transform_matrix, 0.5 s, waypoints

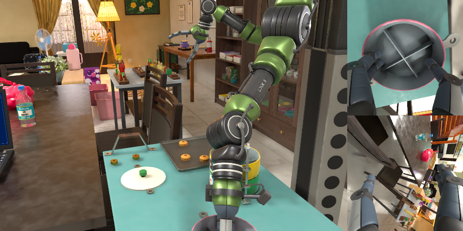R 475 -304 1146, 79 -17 -59, 58 -12 80, 126, tips 0 -75 146, 12 74 147, -12 74 147. L 436 673 835, 0 1 -100, 21 98 1, 91, tips 0 53 147, 12 -54 148, -12 -54 148. Base. Camera 546 1179 1288, -2 -95 -31, -100 3 -3
right matrix: 0.210 0.581 0.787 0.475 0.978 -0.123 -0.170 -0.304 -0.002 0.805 -0.594 1.146; gripper: 0.126; thumb: 0.000 -0.075 0.146; index: 0.012 0.074 0.147; middle: -0.012 0.074 0.147
left matrix: -0.978 0.208 0.002 0.436 0.208 0.978 0.007 0.673 0.000 0.007 -1.000 0.835; gripper: 0.091; thumb: 0.000 0.053 0.147; index: 0.012 -0.054 0.148; middle: -0.012 -0.054 0.148
base: 0.000 0.000 0.000

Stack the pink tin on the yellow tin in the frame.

right matrix: 0.210 0.580 0.787 0.475 0.978 -0.123 -0.170 -0.304 -0.002 0.805 -0.593 1.147
left matrix: -0.969 0.249 0.000 0.444 0.249 0.969 0.005 0.623 0.002 0.005 -1.000 0.900; gripper: 0.126; thumb: 0.000 0.074 0.141; index: 0.012 -0.070 0.143; middle: -0.012 -0.069 0.143
